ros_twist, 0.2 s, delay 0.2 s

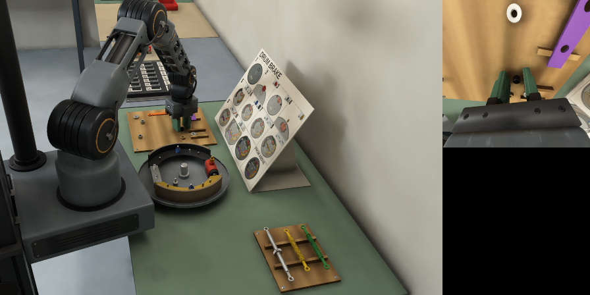R 433 345 17, 0 0 -100, 99 15 0, 27. Base. Camera -72 -845 807, 41 72 -56, 89 -45 7

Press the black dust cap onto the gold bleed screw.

twist: {linear: {x: -0.001, y: 0.000, z: -0.002}, angular: {x: 0.00, y: 0.00, z: 0.00}}
gripper: {position: 0.000}
cmd_vel: {linear: {x: 0.000, y: 0.000}, angular: {z: 0.00}}
